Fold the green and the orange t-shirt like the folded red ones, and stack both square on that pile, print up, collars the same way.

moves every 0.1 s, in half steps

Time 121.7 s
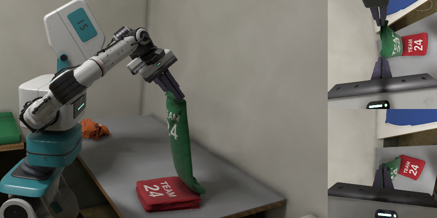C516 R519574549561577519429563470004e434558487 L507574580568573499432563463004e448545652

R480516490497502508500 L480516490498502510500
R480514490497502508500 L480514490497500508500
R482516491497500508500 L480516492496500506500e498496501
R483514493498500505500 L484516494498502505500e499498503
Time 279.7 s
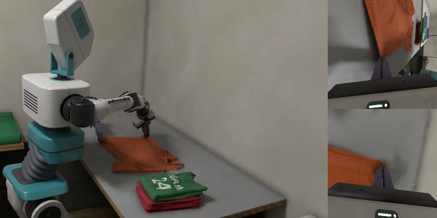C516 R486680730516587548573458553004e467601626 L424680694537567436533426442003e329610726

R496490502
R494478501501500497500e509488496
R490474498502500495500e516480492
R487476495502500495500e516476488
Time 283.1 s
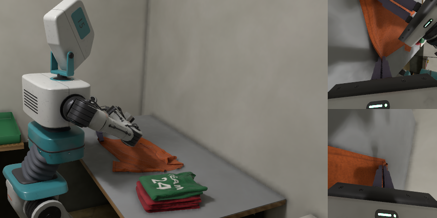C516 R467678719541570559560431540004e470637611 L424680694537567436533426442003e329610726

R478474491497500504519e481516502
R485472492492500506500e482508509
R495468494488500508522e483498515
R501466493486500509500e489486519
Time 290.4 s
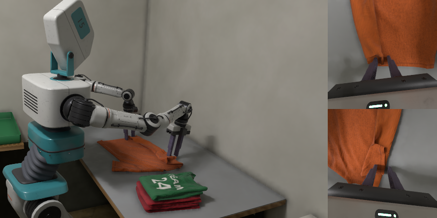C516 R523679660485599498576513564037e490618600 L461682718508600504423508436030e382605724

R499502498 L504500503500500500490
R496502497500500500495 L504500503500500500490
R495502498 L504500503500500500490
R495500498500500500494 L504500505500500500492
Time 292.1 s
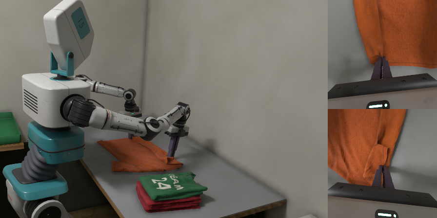C516 R520681659485599498576513564006e491622596 L463682719507600504423508436004e384605723

R496500497500500500495
hold
R496500497
hold
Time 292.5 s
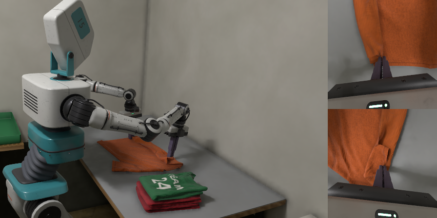C516 R520681658486599498576513564002e492623595 L463682719507600504423508436004e384605723

R499500498
hold
hold
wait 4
R496488497 L502488504
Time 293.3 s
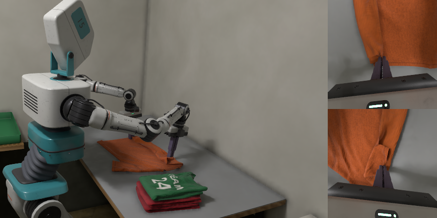C516 R520680658485599498576513564002e492623595 L463682719507600504423508437004e384605723

R493474495499502498500e510492489 L503474505502502499500e503480501
R493466495 L503468507502504499500
R493464495499502498500 L504468509501504502500
R496462495499504498500 L505466511
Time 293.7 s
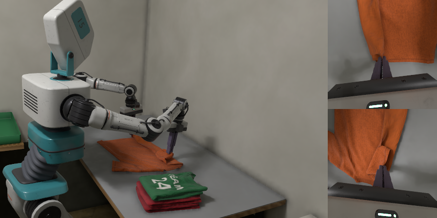C516 R518673657487599497577512562002e494622593 L464675721507600505422508438004e384601723

R498460496501504497500 L508464512500504500500
R501458497501504497500e510480493 L510464511500506500500
R502456499498504496500e511468495 L512464512500504500500
R507454501497506495500e510462497 L513462514502504499500
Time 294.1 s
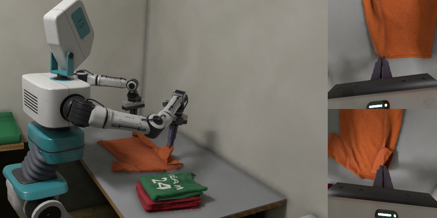C516 R518664656490599498580509560002e496617591 L466667724507600505420509441004e386598722

R510450502499508494500e510460497 L514460515502504499500
R512450503500508496500e509454496 L515460517502504499500
R514454507500508496500e505454502 L517464516502504499500
R517462507499508494500e502460504 L521474516502504499500
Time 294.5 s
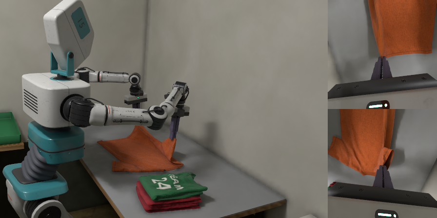C516 R521654657494600498583507555002e497608592 L469659727508600505418510443004e389594721

R517470507501508493500e503466501 L522484518501504497500
R519480507502506495500 L525494519503504496500
R519486507503504496500 L526502521503502496500
R518490509501504497500 L529510519503502496500
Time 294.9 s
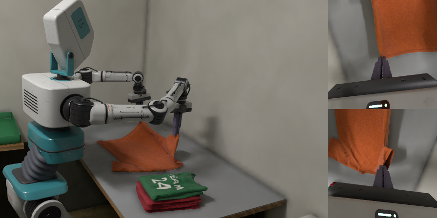C516 R525649659497600499586503551002e497602593 L475658732510599506417512445004e393594718

R520492510500504496500 L530512521505502496500
R520494510 L530516521
R517498507501502497500 L527518520503500496500
R512500506 L519512511
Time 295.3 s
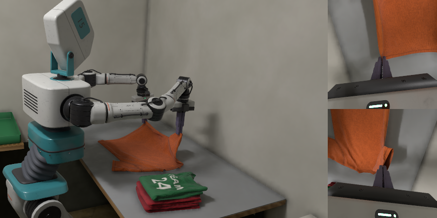C516 R529648661499600499587501549002e496599596 L481661736513599508417515446004e399596714

L506502504501500497500
R500498500
hold
hold
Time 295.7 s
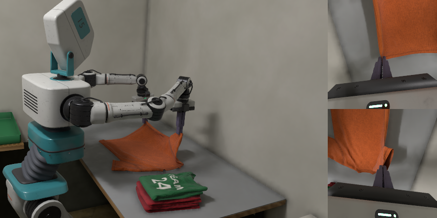C516 R529648661500600499587501549002e496599597 L482661736513599508417516446004e399596714

hold
hold
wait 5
R495496498503500496500 L503516501501500497500
R487492495507500492500 L504530505502502495500
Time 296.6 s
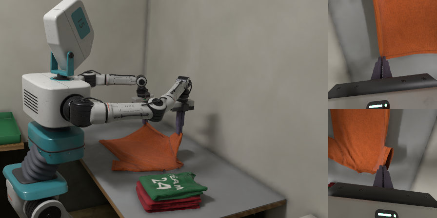C516 R528647661502600501587498550002e496600595 L482663736515599509417517447004e399597714

R481492493507500492500 L504530505504502494500
R478496491508500494500 L502520504505500491500
R475498490508500494500 L498510501505500491500
R473502486507500492500 L495502498504500494500
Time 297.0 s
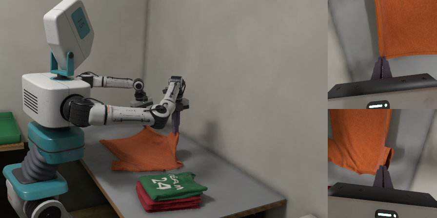C516 R524647659507600507586490549002e500605586 L482667737520597511418523447004e395600717

R471504485507498492500 L490496494504500494500e471492518
R470506483507498492500 L485494492505500491500
R467506482507498492500e509514458 L482492491505500491500
R467508482506498490500 L480494490505500491500
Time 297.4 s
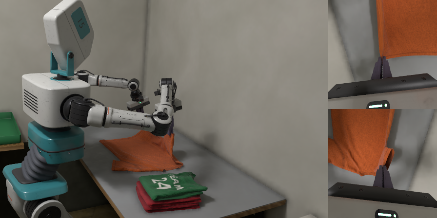C516 R517648655515598513584480550002e502609577 L479666735526595515420530448004e387599722

R468510484506496490500 L481494489505500491500
R468512484507496492500 L481498489505500491500
R470514483505498493500 L481500489505500491500
R473518484505498493500 L481506489505500491500
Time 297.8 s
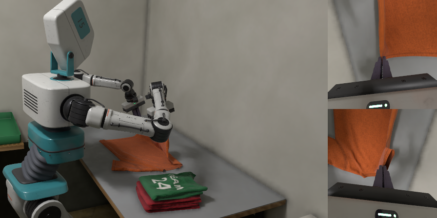C516 R510651651521596519582472550002e503613569 L475665732533592519422538450004e379599726

R471522485505498493500 L482508491504500489500
R471526485505498493500 L481510489506502488500
R473530486505498493500 L481512489506502490500
R476530487505498493500 L481514489505500491500
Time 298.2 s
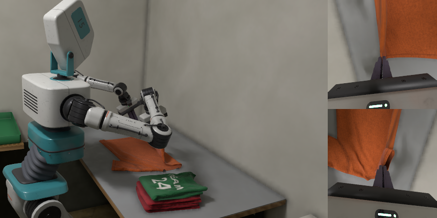C516 R504657648526594523579465550002e503617564 L471668730540589523425546452004e371600728

R476530487505498493500 L484516490505500491500
R479530488505498493500 L485514492506500490500
R480532490506500495500 L488514493506500490500
R481532489506500495500 L488516493505500491500e479508503
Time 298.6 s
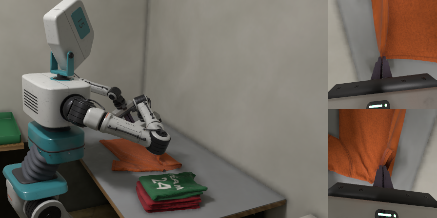C516 R499663645531591528577459549002e502622559 L468671728547584527429554454004e365603729

R482530491506502495500e496512482 L488516494505500491500e479506503
R483530493505502496500 L490516494506500488500e477510502
R486530493505502496500 L491518495506500488500
R488532493505502496500 L493518495505500491500
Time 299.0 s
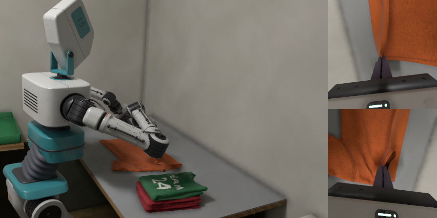C516 R496670644535589531576454546002e500624555 L465675727553579530434561456004e360605730

R488530494505502496500 L493518495505500493500
R488528494504502494500e489532492 L494516496505500491500
R490528494504500494500e482542491 L494518496503500492500
R492524497505500496500e481542489 L494516496504500494500
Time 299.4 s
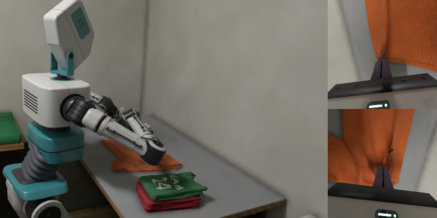C516 R494676642538586533575450544002e498631553 L464678726557575532437566458004e357609730

R495514498e487524495 L496508497503500496500
hold
hold
hold
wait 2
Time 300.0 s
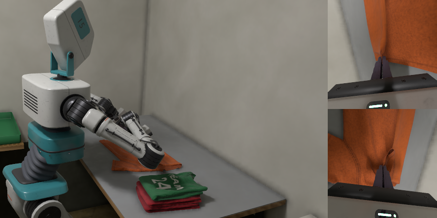C516 R493678642539586534575449544002e496634552 L464679726558575533438567459004e356610729

R504488503498500501500 L503494501499500503500
R506474504495500504500 L504486503498500505500
R509468505494498505500 L505482506496500506500
R510466506494498505500 L507484505495500509500
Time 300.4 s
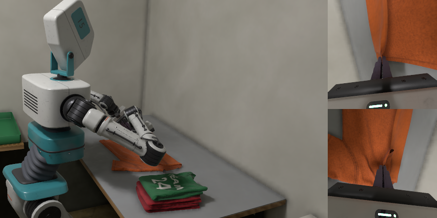C516 R494672643536588531576453546002e497632554 L465676727555578531435563457004e358608730

R512466507494498505500 L509484505495500509500
R513466509495498507500 L509482505495500509500
R515466508495498507500 L507482505495500509500
R516468510494498505500 L510484506494500510500e521478499
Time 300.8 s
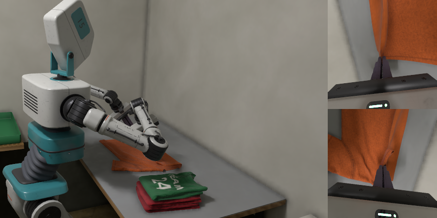C516 R497665645531591527577459549002e499628558 L466673728549582528431557455004e362605730

R519468511494500505500 L512484507494500512500
R521468512495502507500e509474523 L512484507494500512500
R525466515496502506500 L515484508494500510500
R526466517496502506500 L516482510494498510500
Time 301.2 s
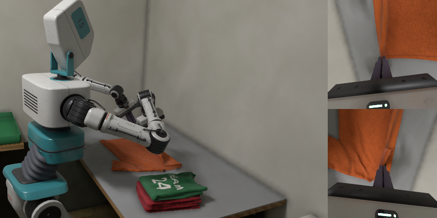C516 R502658647527593524579464550002e501623564 L469669729543587525427550453004e367600729

R528468518495502507500 L516484510494500512500
R532470520495502507500 L519484511494500512500
R535474521495502507500 L519486513493500512500
R536480520495502507500 L519490511493500512500
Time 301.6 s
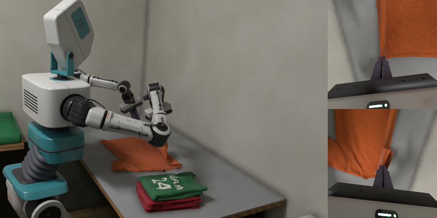C516 R509651652521596519582472550002e502618571 L474666732534592519423539450004e375598727

R536486520495502507500 L520494510494500512500
R536490520495502507500 L520498510495500509500
R536494520494502505500 L519500513495500509500
R539496521494502505500 L519504513495500509500
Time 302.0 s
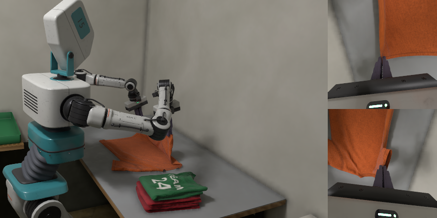C516 R517649657516598513584480550002e501614578 L478665735527595515420531449004e383598724

R542498522494502505500 L520504510497500508500
R540498523495502507500 L520504510497500508500
R540496523496504506500 L519506511495500509500
R537498522495504504500 L518506509496498506500
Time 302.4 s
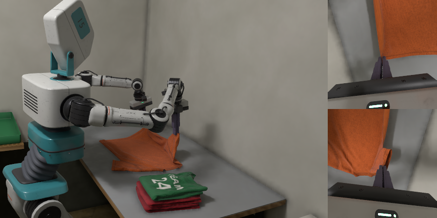C516 R526649662510599509586486549002e499609587 L482667737521597512418524448004e393598719

R535500519495502503500 L515506508498498505500
R533502518 L515506508497500504500
R530510517 L515508508
R529518515500500496500 L512510507
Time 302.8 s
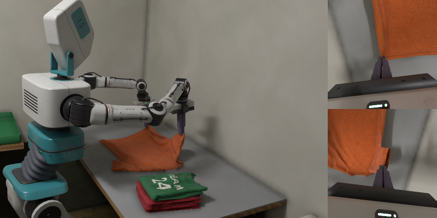C516 R533650666510599507587488549002e496604595 L485668739519598510418521447004e399599714

R527522516502500495500 L512512507
R525524515502500495500 L512514507
R524528513 L510514506
R521528512501500497500 L509512505
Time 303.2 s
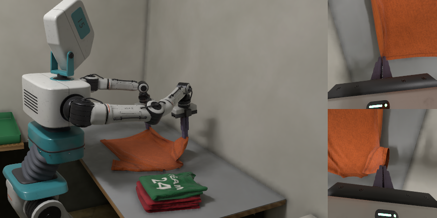C516 R539656669512599508586485549002e494604599 L487671740519598510418521447004e403601711

R512516507
hold
hold
hold
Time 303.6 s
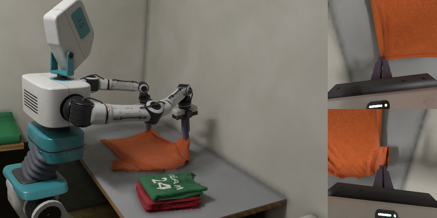C516 R540657669514599508586484549002e493605600 L488672740519598511418521447004e404602710

hold
hold
L500500500
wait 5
R491494495 L496498497
R482488491 L492496497
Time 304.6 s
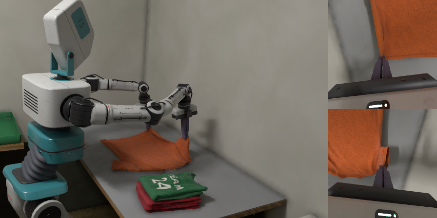C516 R538656669514599508586484549002e494605599 L487671740519598511418521447004e403602711

R477486489e514506469 L488494497
R476488487e512504470 L487494495502500499500e477488522
R474490488503500501500 L486496493e476490518
R472490489 L488496493501500497500e476496518
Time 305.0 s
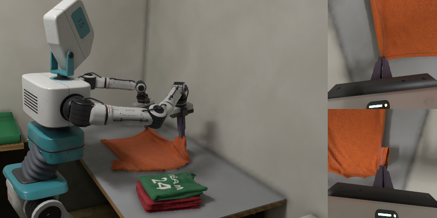C516 R534654666514599509586483549002e497607593 L485670739519597512418523447004e399600714

R473494486 L488500493e475498517
R473498486502500499500 L486500493501500497500
R471500485503498496500 L486498493503500496500
R471500485503498496500 L488498493504500494500
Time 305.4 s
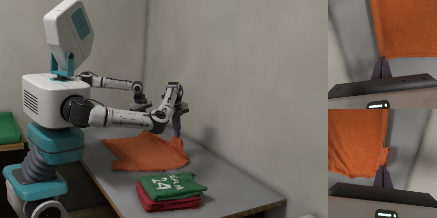C516 R527653663516598511585480549002e499610587 L482670737523596514419526448004e393600718

R470504483504498498500 L488500493505500491500
R468506484505498497500 L488502493505500491500
R468508484505498496500 L486502493505500491500
R470508483505498496500 L486502493505500491500
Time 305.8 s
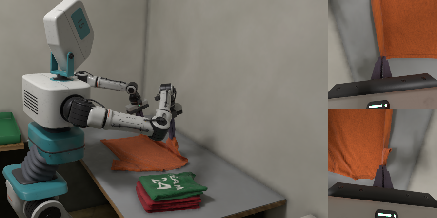C516 R520655659519597515584476549002e501615580 L479670735529594517421534449004e385600723

R470510483505498496500 L486502493505500491500
R471512485505498496500 L487502491505500491500
R471514485504498494500e501512471 L488504493505500491500
R471516485505498493500 L488506493505500491500
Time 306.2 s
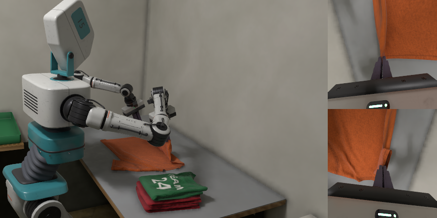C516 R514657656524595519581470549002e501619573 L476671734536591521424542450004e378600726

R473516486505498493500 L488506493504500489500
R475520485505498493500 L488506493506502488500
R473522486505496493500 L488508493506502490500
R475522485505498493500 L488508493505500491500
